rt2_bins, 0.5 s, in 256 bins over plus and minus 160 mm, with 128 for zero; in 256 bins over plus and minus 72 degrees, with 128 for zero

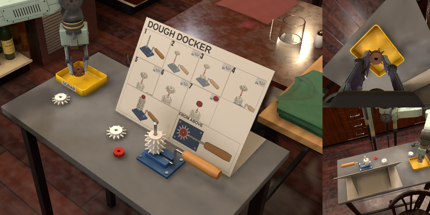R 736 55 885, -1 0 -100, 63 -77 0, 34. Camera -169 -798 1723, 66 39 -64, 52 -85 1

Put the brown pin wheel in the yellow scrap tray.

0 128 128 108 127 128 129 194
